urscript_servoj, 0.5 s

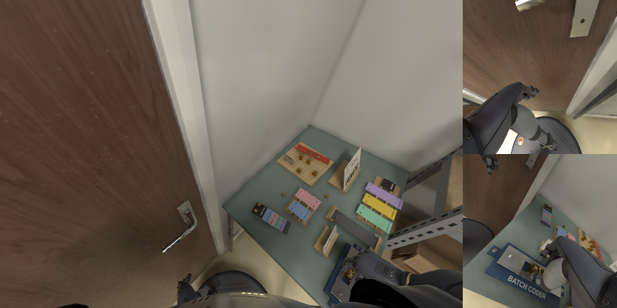R joints -52 11 48 122 78 -76 -76, 157 -394 54, 1 1 -100, 77 64 1, 14, tips 15 26 125, 15 68 126, 6 43 73, -10 41 64, -22 40 57. L joints -39 18 -53 122 125 84 -47, 166 87 -5, 29 -31 -91, -40 -90 18, 96, tips 15 12 123, 21 -106 124, 4 -106 125, -13 -107 122, -28 -104 102. Torso joints 846. Base. Camera 128 -6 695, 66 -4 -75, -7 -100 0
servoj([-0.9017, 0.1903, 0.8370, 2.1323, 1.3623, -1.3289, -1.3327]) # right
rq_move(217) # right
set_thumb([0.015, 0.026, 0.125]) # right
set_index([0.015, 0.068, 0.126]) # right
set_middle([0.006, 0.043, 0.073]) # right
set_ring([-0.010, 0.041, 0.064]) # right
set_little([-0.022, 0.040, 0.057]) # right
servoj([-0.6765, 0.3087, -0.9231, 2.1291, 2.1819, 1.4616, -0.8161]) # left
rq_move(0) # left
set_thumb([0.015, 0.012, 0.123]) # left
set_index([0.021, -0.106, 0.124]) # left
set_middle([0.004, -0.106, 0.125]) # left
set_ring([-0.013, -0.107, 0.122]) # left
set_little([-0.028, -0.104, 0.102]) # left
set_torso([0.846])
set_base([0.000, 0.000, 0.0000])

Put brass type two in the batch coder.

servoj([-0.6859, 0.3492, 0.7846, 2.2196, 1.2047, -1.3622, -0.8565]) # right
rq_move(218) # right
set_middle([0.006, 0.043, 0.074]) # right
set_ring([-0.010, 0.040, 0.066]) # right
set_little([-0.021, 0.039, 0.060]) # right
servoj([-0.6755, 0.3084, -0.9225, 2.1261, 2.1828, 1.4602, -0.8148]) # left
set_torso([0.847])
set_base([0.000, 0.000, 0.0001])
